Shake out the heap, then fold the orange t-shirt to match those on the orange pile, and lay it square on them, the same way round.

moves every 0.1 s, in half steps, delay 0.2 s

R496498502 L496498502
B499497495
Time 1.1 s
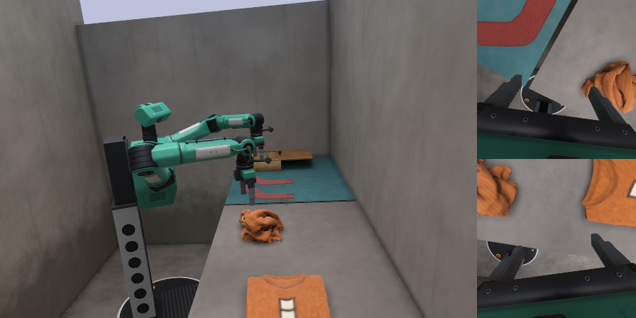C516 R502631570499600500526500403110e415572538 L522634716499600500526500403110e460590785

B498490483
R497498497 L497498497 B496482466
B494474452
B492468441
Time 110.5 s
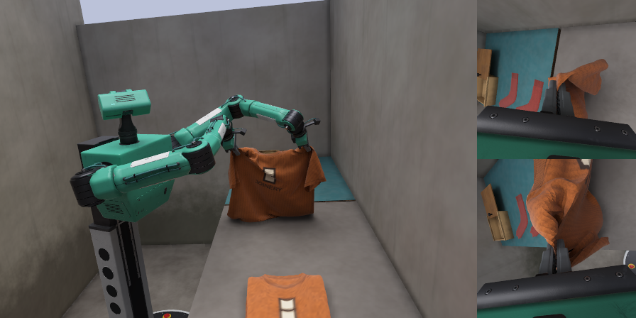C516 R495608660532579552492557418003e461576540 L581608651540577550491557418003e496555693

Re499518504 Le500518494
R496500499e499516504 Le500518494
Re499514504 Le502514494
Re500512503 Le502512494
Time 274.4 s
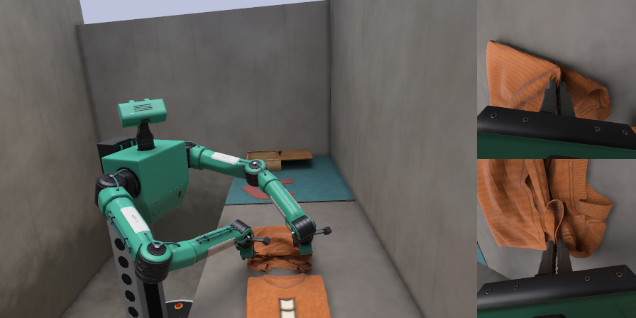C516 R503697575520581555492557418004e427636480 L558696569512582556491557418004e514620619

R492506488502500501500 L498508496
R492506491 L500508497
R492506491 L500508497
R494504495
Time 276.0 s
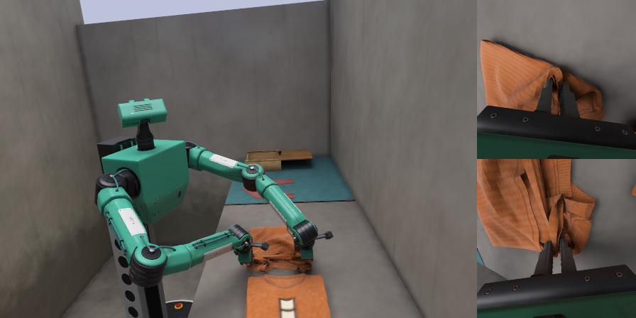C516 R501699571520581555491557419012e424638478 L558700568511582557491558419012e510624615

R498496499498500499500 L499494502
R498490493496500499500 L497488495497500500500
R496482486494500500500 L496480486494500500500
R496476483494500500500 L496478483494500500500
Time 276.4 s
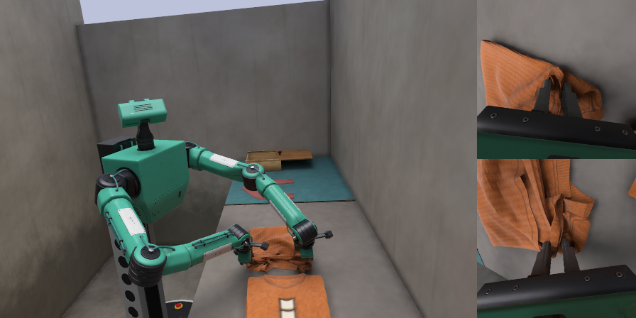C516 R501699570520581555492557419018e423637478 L558699567511582556492557418019e510623615

R494478482494500500503 L494478482494500500500
R494478482494502500500 L494476482494500500503
R496478483493500502500e501476493 L496476483494500500500
R496478483493500502500 L495478485494502500500
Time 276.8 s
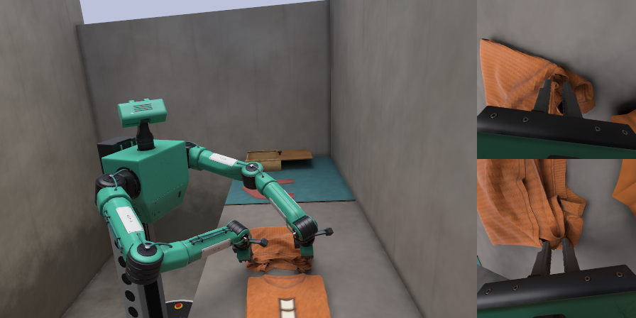C516 R500694566520584551491554416021e422634476 L557695563510584553492554416019e510621614

R497476485494500500506 L496478486493502499506
R498472490490500502500 L498472490489500501500
R498468496485500503506 L498466493485500503506
R500466500483500501500 L497464495483500501500
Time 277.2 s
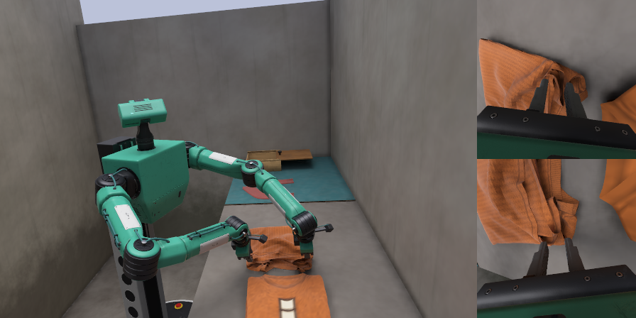C516 R500690562519586547491549414027e421629474 L557690559511587548491549413028e510618613

R502466501483500501506 L497466497483500501506
R500466500483500501500 L497466495483500501500
R500468500482500503506 L497464495482500503506
R500466500482500503500 L498464493482498503500
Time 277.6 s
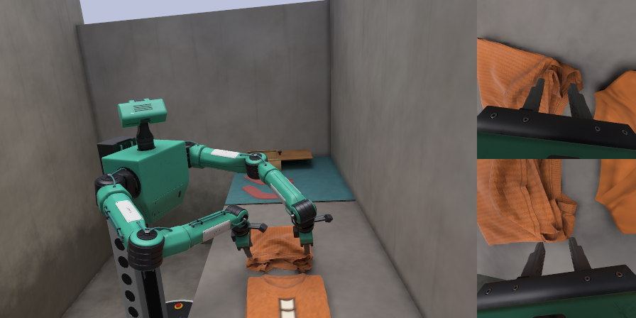C516 R500683561518592536490538408039e425622475 L557683557510592537490538408040e515612620

R499468502483500501500 L498468496483498501500
R497480500e513474506 L497478497
R499492502497500500500e506486502
Re503500503
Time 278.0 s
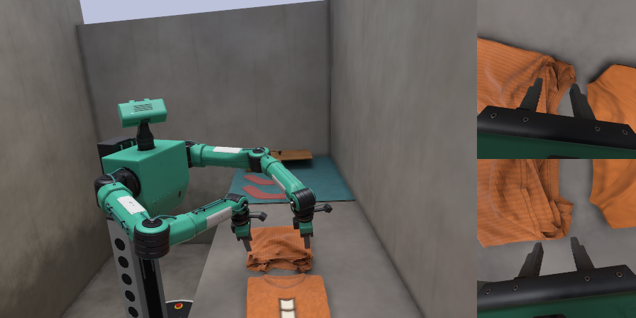C516 R500677561517595525489527404045e430615477 L556677555508596526490527404046e519608627

hold
hold
hold
hold
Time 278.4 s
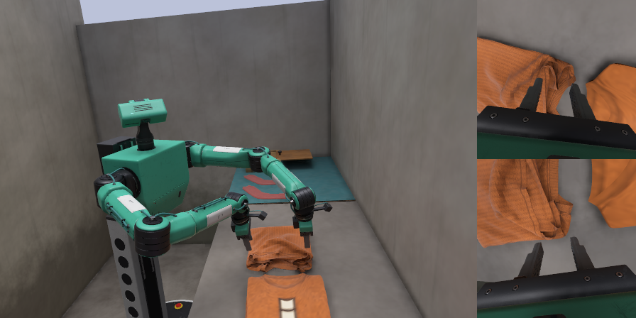C516 R500676561517596524489526404045e431613477 L556676555508596526490526404046e519607628

R501510508497500500513 L499510507494502500512
R503522515492500501526 L498524512492502501525
R505526522490500502500 L498530514492500501500
R505526522492498501513 L498528514492500501513
R503526518492498501500 L497526513492500501500
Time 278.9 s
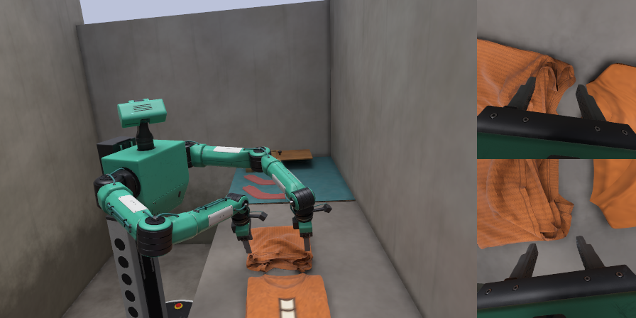C516 R500679562517596521489523403071e433614479 L556679556508597523490523403071e521609631

R503524518492500501512 L495528512492500501513
R504524520492500501500 L498528512492500501500
R503526521492500501513 L500528513492500501513
R502526520492500501500 L497528513492500501500
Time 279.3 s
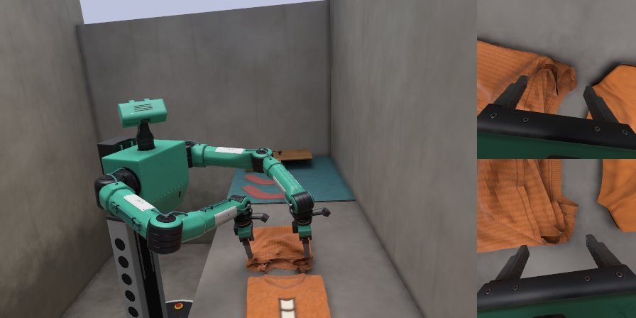C516 R502684566515598515490517402096e439616484 L556685558507598517489517402097e523612637

R501524517493500499500 L495526512492500501500
R501512511496500499500 L499514507494500500500
R499502504
L497498500
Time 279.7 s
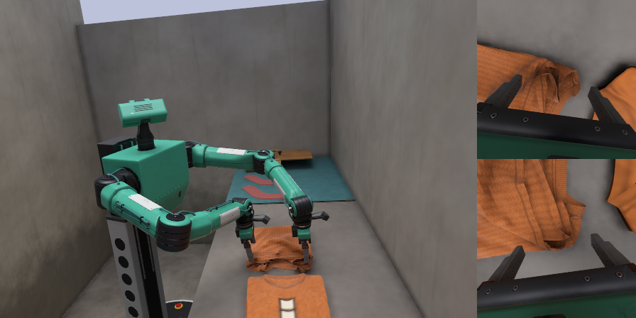C516 R503690570515598509490511401109e444618489 L556692561507599510490511401110e524615642

hold
hold
hold
R499508502 L499508502
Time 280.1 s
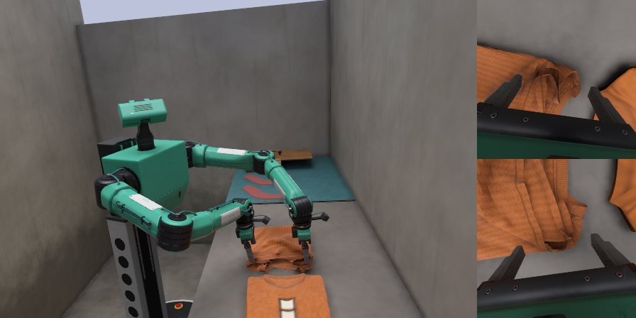C516 R503691571515598509490510401109e444618490 L556692561506599510489510401110e524616643

R499520502 L499518502
R499524502e503510505 L497522500
R499524502 L497520500
R500524500 L499520502
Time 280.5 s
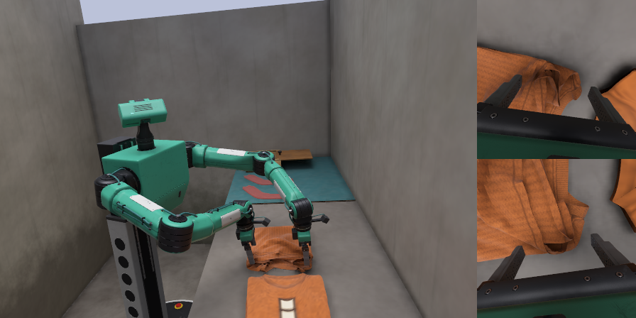C516 R503694571515598509490511401109e444620490 L556695561506599510489510401110e524617643

R497524500 L499520502
R497522500 L497522500
R499522502 L497522500
R499524502 L497522500
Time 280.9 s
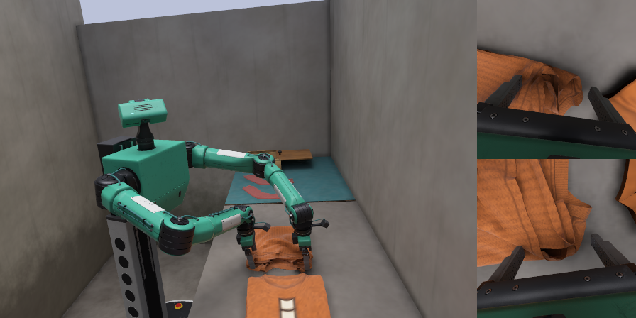C516 R503699571515598509490511401109e445622491 L556700561506599510489510401110e524620642

R499522502 L499518502
R500512500 L499510502
hold
hold
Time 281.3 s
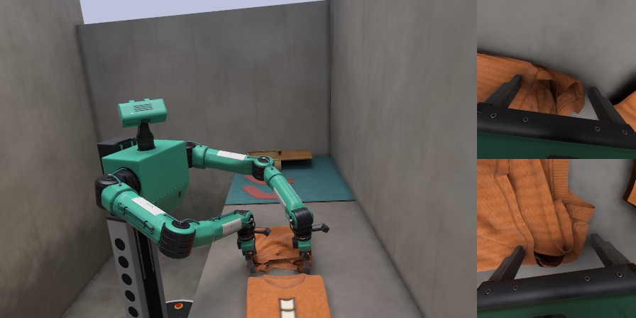C516 R503704571515598509490510401109e445625492 L556705561506599510489510401110e523622641

hold
hold
hold
L498500499
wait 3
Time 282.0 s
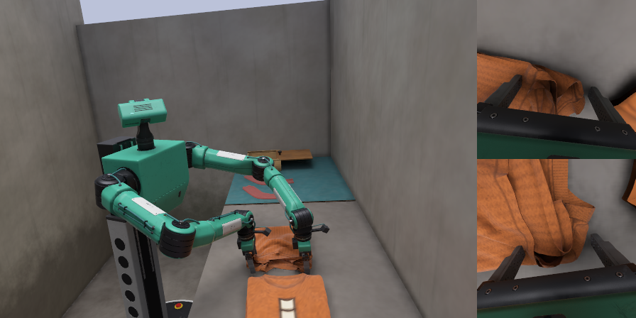C516 R503704571515599508489510401109e445625492 L556705561506599510489510401109e523623640

R497504497500500500493 L500500497500500500493
R497504495500500500485 L498500493500500500485
R498504493500498500500 L496500492
R498504493498498499490 L496500492497500500490
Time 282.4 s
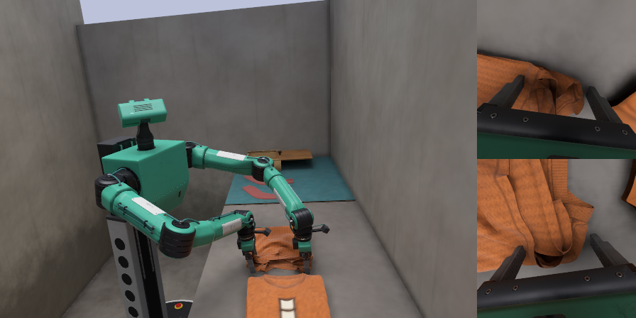C516 R503704570515599508489509401096e445625492 L556705560506599509489510401095e523623640

R498504490498500499490 L498502493497500500490
R496504492499500502493 L498500493498500499494
R498504490 L498500493
R498504490500500500492 L498500493499500502490
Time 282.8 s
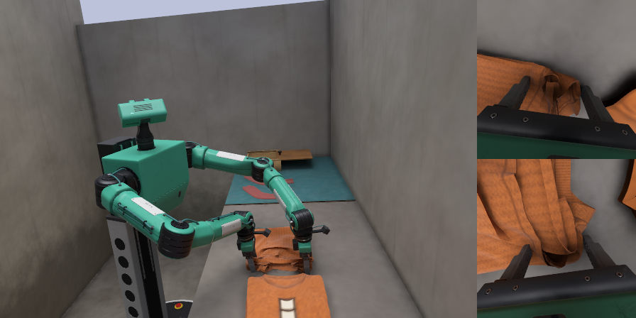C516 R503704569515599508490509401078e444625491 L556706559506599509489509401083e522623639

R497504495 L498500499499500502490
R497504500497500500492 L497502503500500500493
R498504506499500502500 L499502507
R499504507500500500490 L501500508500500500490
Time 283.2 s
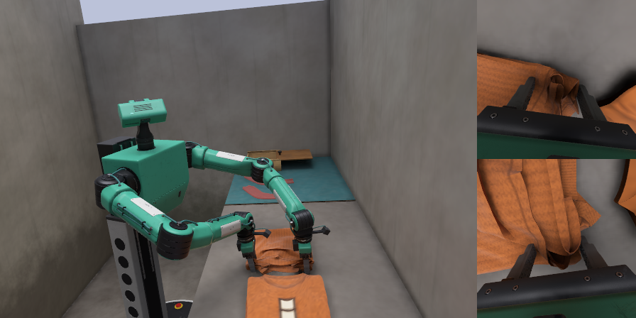C516 R503704568515598508490510401069e443625490 L556705558506599508489509401069e522624638

R499504507 L499502510501500498500
R498504506500500500493 L498502509501500498491
R498504509502500501500 L499502510503500500500
R498506509502500501490 L499502510503500500492
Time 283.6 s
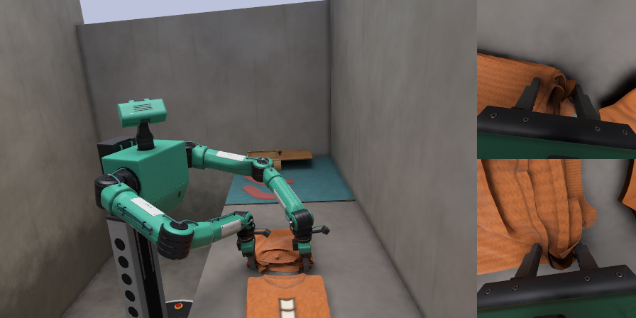C516 R503704570516598509490511401047e444626491 L556705559507599510489511401047e522623638

R498506509503500500500e505504507 L499502510503500500500
R499506507503500500493e502500501 L501504511503500500490
R498506509504500501500 L501504511506500500500
R498506509504500501490 L499504510506500500492
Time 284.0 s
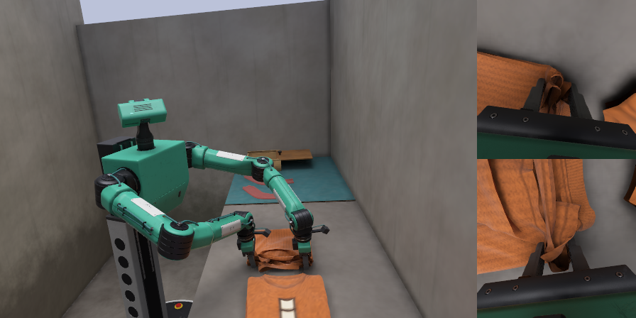C516 R503704571516598512490513401032e444626491 L556705561507599512489513401031e522623639

R498506509503500500490 L499504510
R498508509503500500490 L501504511503500500490
R498508512504500501490 L501504511506500500490
R498510509504500501491 L499506510506500500492
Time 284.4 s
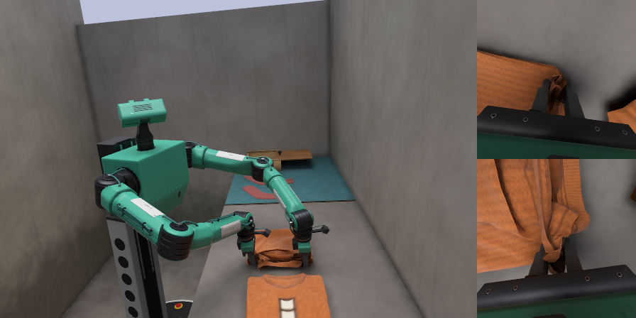C516 R503704573517598515490517402018e444627491 L556705562507599515489516402016e522623638

L501506508
R496510505502500501493 L502506507503500500494
R498510506503500503493 L501506508503500500494
R496510507503500503495 L501506508503500500495
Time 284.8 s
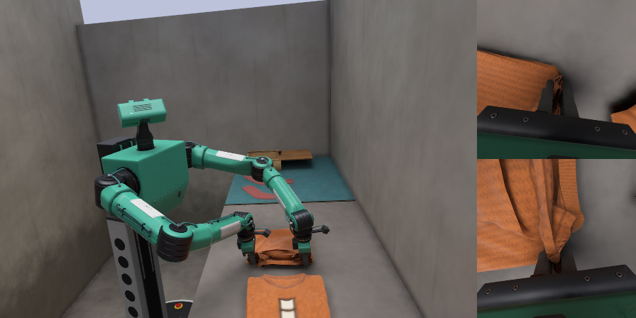C516 R503704574517597517490519402011e443627491 L556705563507598518489519402010e522622638

R496510507502500501495 L501506508501500498495
R498510506500498500495 L502506507501498498495
hold
L500506506500500500500
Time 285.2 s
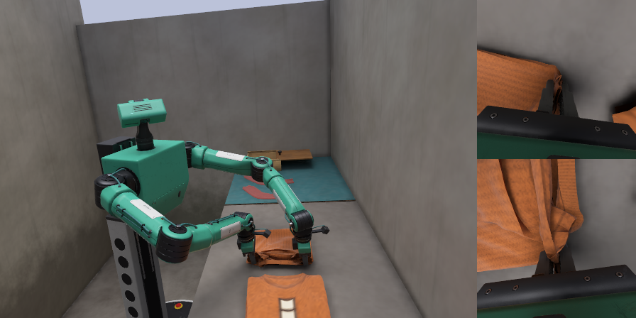C516 R504704574517597519490521403010e443628490 L556705564507598520489520403010e522622637

hold
hold
R496504505500502503500 L502500507
R498496506 L501492508
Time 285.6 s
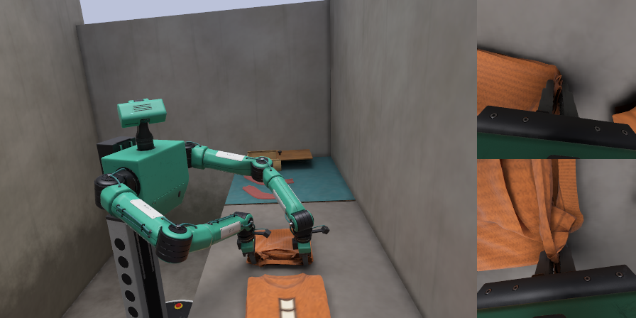C516 R504704574517597519490521403010e443628490 L556705564507598520489520403010e522622637

R498490506500500503500 L502484510
R496482507 L501478508
R498474506 L499472507
R497470503 L499468507
